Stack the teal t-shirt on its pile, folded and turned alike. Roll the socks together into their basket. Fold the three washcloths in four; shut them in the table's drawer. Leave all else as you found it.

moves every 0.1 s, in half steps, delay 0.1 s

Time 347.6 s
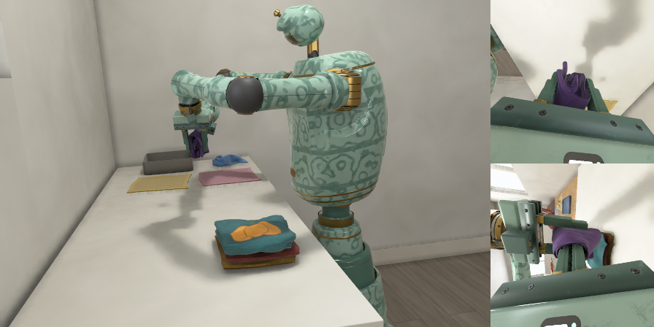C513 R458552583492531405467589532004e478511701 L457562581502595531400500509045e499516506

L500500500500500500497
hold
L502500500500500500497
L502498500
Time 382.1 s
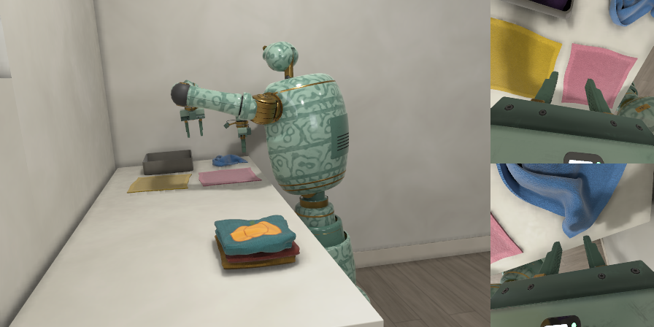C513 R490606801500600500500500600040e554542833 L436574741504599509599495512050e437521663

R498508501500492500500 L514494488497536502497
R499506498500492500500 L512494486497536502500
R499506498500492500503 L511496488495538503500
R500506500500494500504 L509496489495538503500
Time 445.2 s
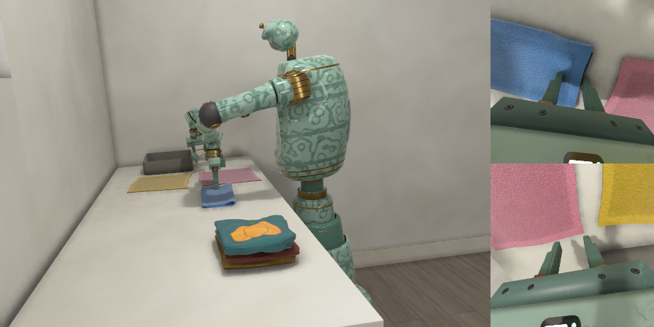C513 R438605752507600501401507485040e494549793 L461622677501599485491515598031e468538619

L502502494500500500495
L501502492
L502502494500500500496
L502504494
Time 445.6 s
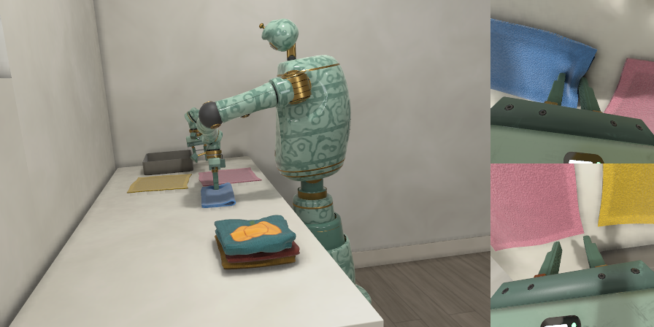C513 R438605752507600501401507485040e494549793 L461622676502599485491515598022e468538618

L502504494500500500495
L502502494
L502504494500500500495
L502504494
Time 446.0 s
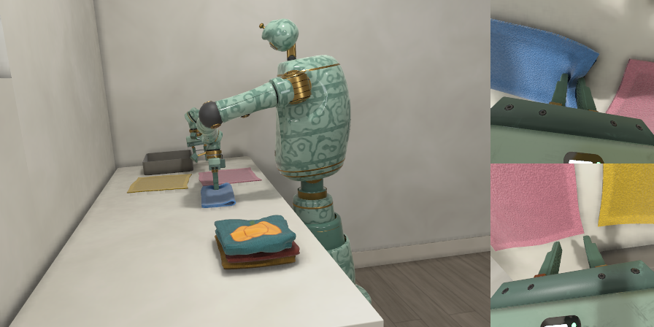C513 R438605752507600501401507485040e494549793 L461622675502599485491515598014e468538617

L502504494500500500493
L503504490500500500493
L501504492500500500495
L502504494500500500495
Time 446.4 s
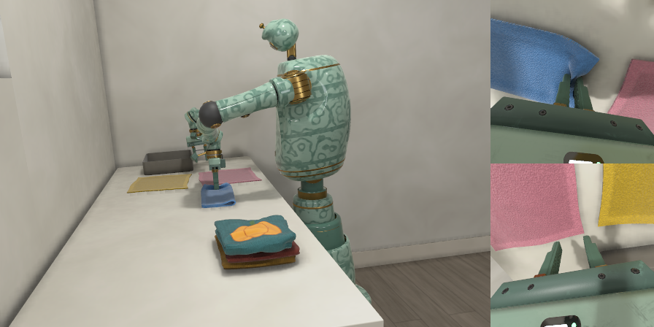C513 R438605752507600501401507485040e494549793 L462621674502599485491515598009e468538616

hold
L500504496
hold
hold
L502504498
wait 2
L502492494
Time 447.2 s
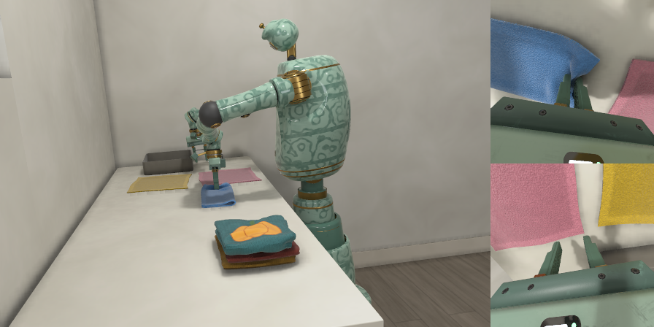C513 R438605752507600501401507485040e494549793 L462621673501599485491515598008e468537616

L501478492
L501464486500498500500
L503454484
L502450480502500500500
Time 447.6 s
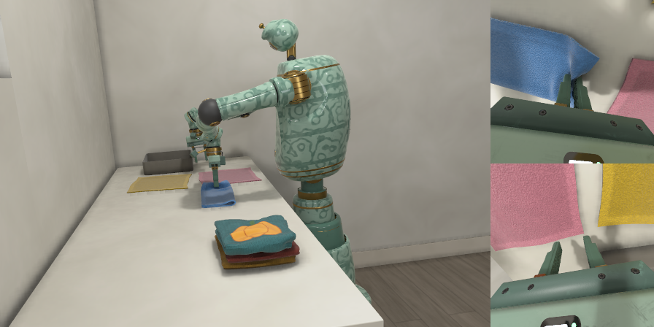C513 R438605752507600501401507485040e494549793 L462617672502599485491515598008e468535613

L504452476504500500500
L504454472506500500500
L503456468508500499500
L505464463508498501500
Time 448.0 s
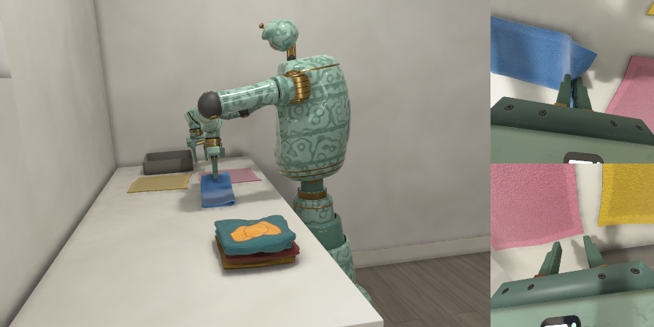C513 R438605752507600501401507485040e494549793 L462607667501599488491513599008e469528605

L505472461508498501500
L506480455508500501500
L506484451510500499500
L506488449510500501500
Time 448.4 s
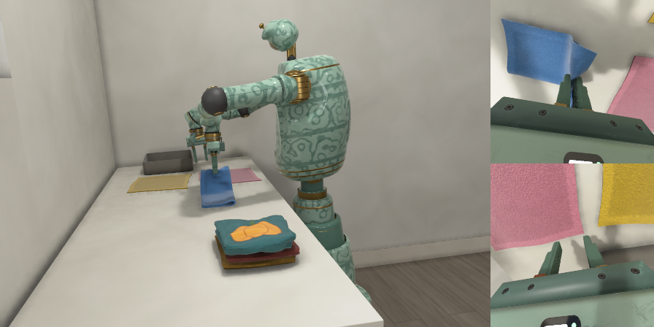C513 R438605752507600501401507485040e494549793 L463601658501600494490506599008e475525593

L506492451512500501500
L506498451514500501500
L506504453516500501500
L504510454518500503500
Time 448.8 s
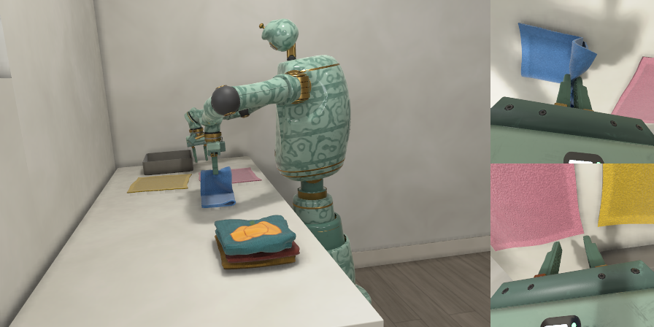C513 R438605752507600501401507485040e494549793 L464599648500600502490498599007e485524579

L506516455518500503500
L505516465516500501500
L504512476510500501500
L501506488506498502500
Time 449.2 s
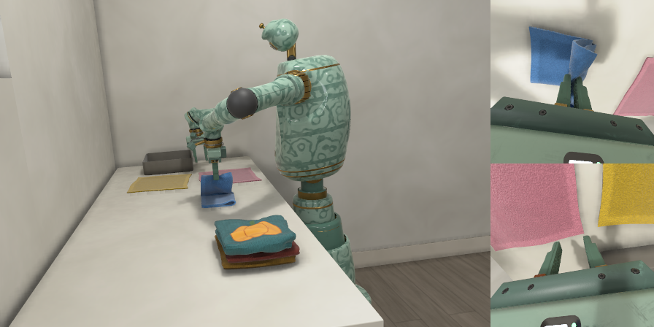C513 R438605752507600501401507485040e494549793 L465602638499599515490485598007e497526568

hold
L500500500500500500500
hold
hold
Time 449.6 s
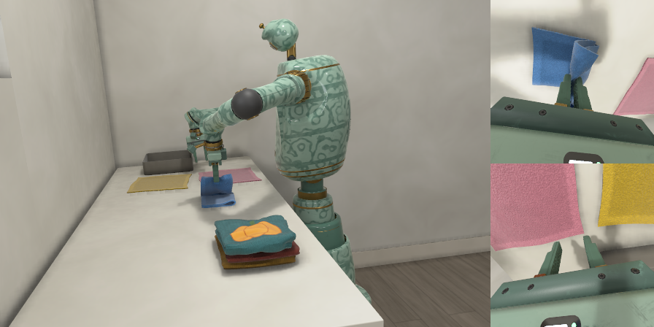C513 R438605752507600501401507485040e494549793 L465603637498598517490483598007e499527567

hold
L502502494506500500500
L503506486512500501500
L502510476518498503500
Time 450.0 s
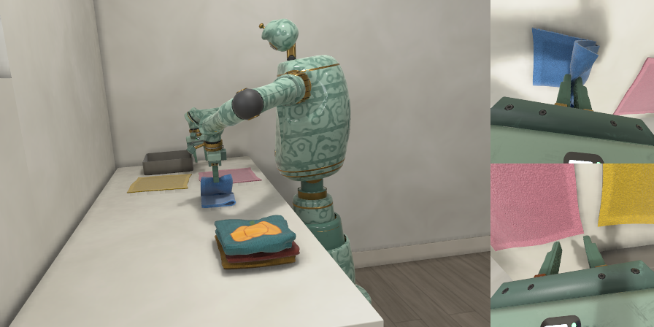C513 R438605752507600501401507485040e494549793 L465603636499598519490481598007e500527566

L504514472522498502500
L504518474524500502500
L504520476522500502500
L504522478522500502500
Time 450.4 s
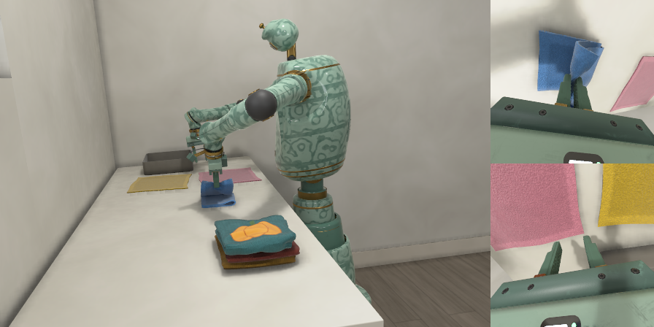C513 R438605752507600501401507485040e494549793 L466607630497594534490466593007e510528561

L502526480520500502500
L503528484520500502500
L503530486518498503500
L503526490514498503500
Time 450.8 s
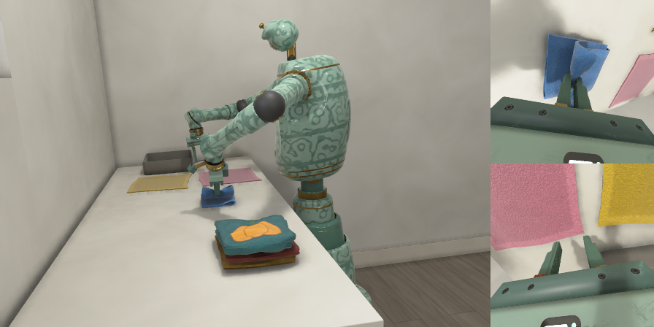C513 R438605752507600501401507485040e494549793 L466613626496588548491452587007e516529558

L504518494508500501500
L502508498504500502500
L500502500
hold
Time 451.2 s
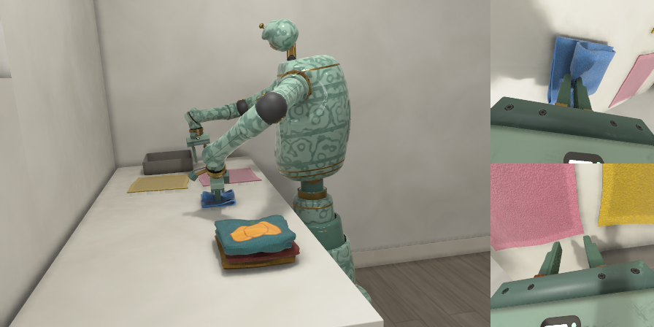C513 R438605752507600501401507485040e494549793 L466616625494585552491447585007e517530558

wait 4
L502498500502500500511
L502496496
L501494492500500500514
L503492488500500500500
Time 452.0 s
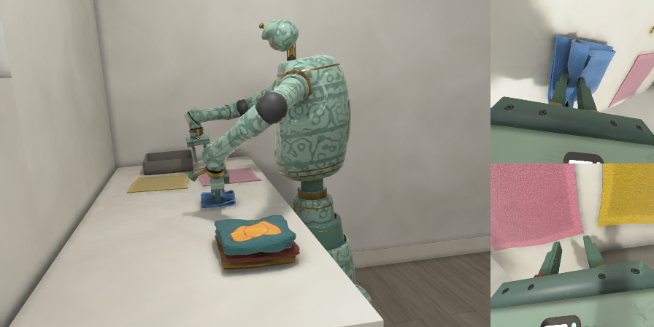C513 R438605752507600501401507485040e494549793 L466616625494585553491447584018e518530558

L503492486500500500503
L504492478
L504492472
L504492472
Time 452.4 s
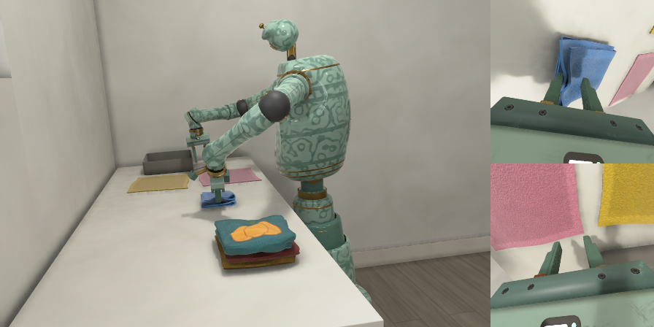C513 R438605752507600501401507485040e494549793 L467614621494585553491447584033e520528557

L506490475498502500500
L505488484492504501500
L503486490488504501503
L502486494488506501500
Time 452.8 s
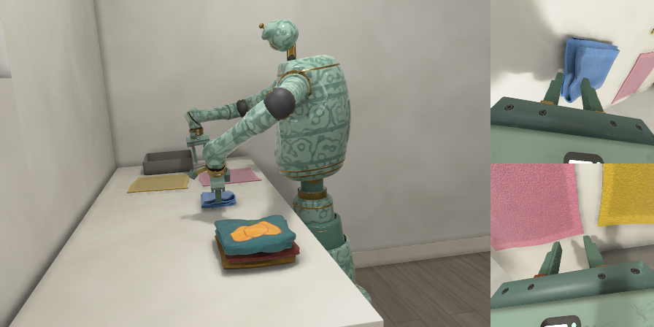C513 R438605752507600501401507485040e494549793 L468612616495586551492449586033e523527556

L502486494488506501500
L500482494488506501500
L500480496488506501500
L502480496488506501500
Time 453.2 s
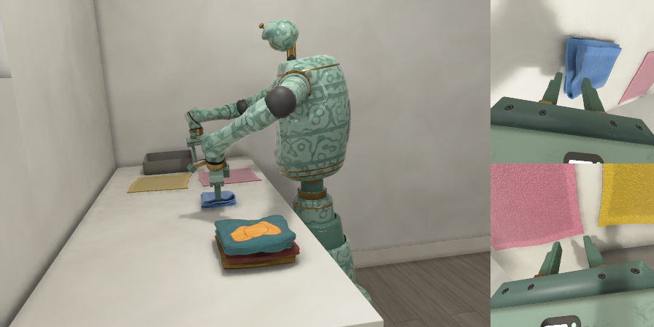C513 R438605752507600501401507485040e494549793 L468609614496590543496457590036e524526556

L502480496488504501500
L502482498490504501500
L502486498494502500500
hold
